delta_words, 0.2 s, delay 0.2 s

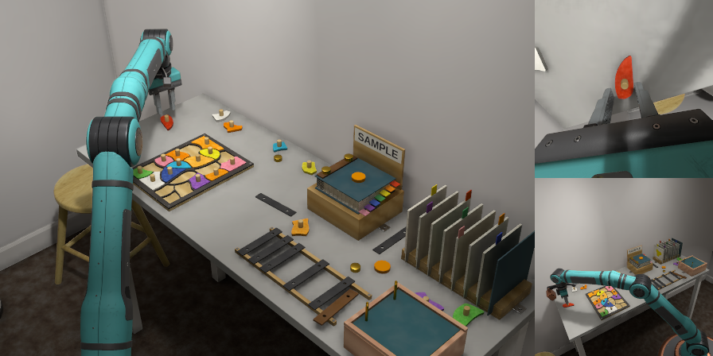R -367 1156 2016, 0 100 -1, -83 0 -56, 36. Base. Camera 1212, -2 58 81, 100 4 0

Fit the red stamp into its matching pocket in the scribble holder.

R down 6 away 1 tipaway 0 B500500500
